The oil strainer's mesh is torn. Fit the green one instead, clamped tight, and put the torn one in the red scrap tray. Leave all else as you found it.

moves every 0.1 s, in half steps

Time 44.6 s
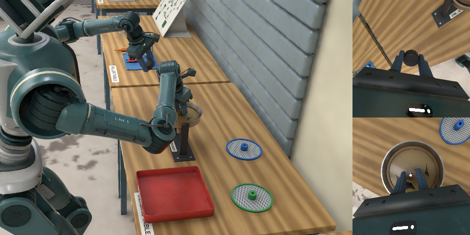C531 R513699592525591533580500439026e495669500 L481681642535591521449537422036e396654658

R500428475500504500500
R498428446500510500500e516484471
R498450414500516500500 L499498498502500499500
R496480396498520501500
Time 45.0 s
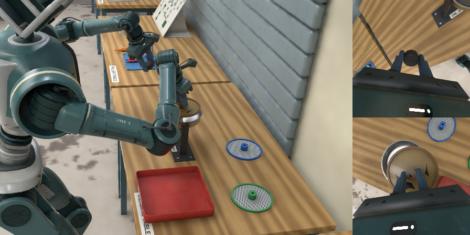C531 R513687578528591531574500433026e498666494 L480681642535591522449538422036e396654658

R497496387498520501500
R497504385498520501500
R497514385498522501500e501502396
R495526387498522501500e493498393
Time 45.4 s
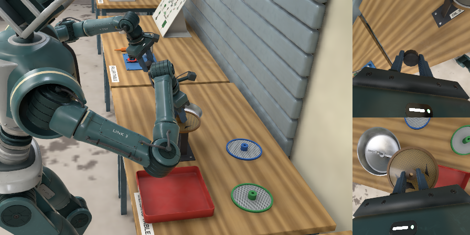C531 R513688554533591526562500422026e499668473 L480681642535591522449538422036e395654658

R497538391498520501500
R495550398498518501500
R495562405500518500500
R496570408500516500500
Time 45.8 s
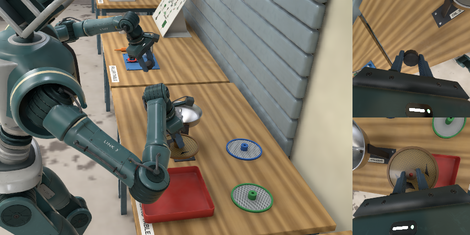C531 R512700532536591522551500414026e492670450 L480681642535591522449538422036e395654658

R497574412498516501500 L500500500
R498572420498514501500
R498570439500512500500
R497564459500508500500
